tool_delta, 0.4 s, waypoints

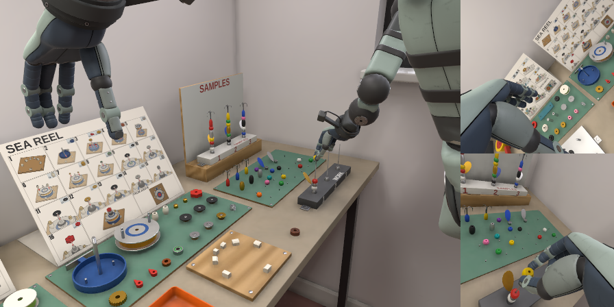R 238 371 928, -43 90 4, 9 0 100, 5, tips 13 26 105, 13 50 106, 5 37 56, -8 35 51. L -152 96 348, 1 100 -1, 81 -1 -59, 81, tips 13 10 103, 18 -89 104, 3 -89 105, -11 -90 102. Base. Camera 1294, -1 36 93, 100 3 0

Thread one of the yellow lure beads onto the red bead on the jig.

R492499515500500500495t501506499i501495498m500500499r500500500 L500500500 B500500500
